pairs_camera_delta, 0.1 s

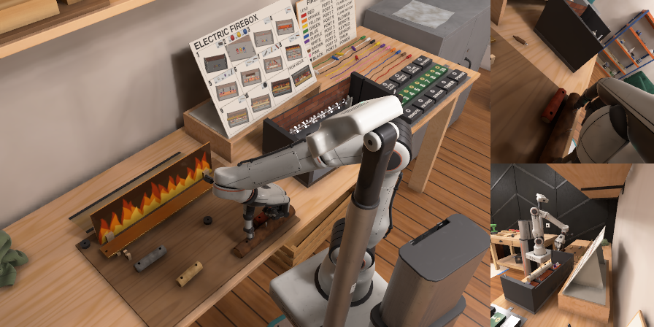R 62 181 1463, 9 79 60, 70 -48 53, 78, tips 21 -1 177, 21 135 178, 8 62 105, -14 57 93, -31 55 84. Base. Camera 1199, 0 -73 -68

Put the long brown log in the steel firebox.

position x=+0 y=+0 z=+0 grip=-1 thumb thumb_x=+0 thumb_y=+1 thumb_z=+0 index index_x=+0 index_y=-2 index_z=+0 middle middle_x=+0 middle_y=+0 middle_z=+0 ring ring_x=+0 ring_y=+0 ring_z=+0 little little_x=+1 little_y=+0 little_z=+0 | base forward=+0 left=+0 turn_left=+0.0
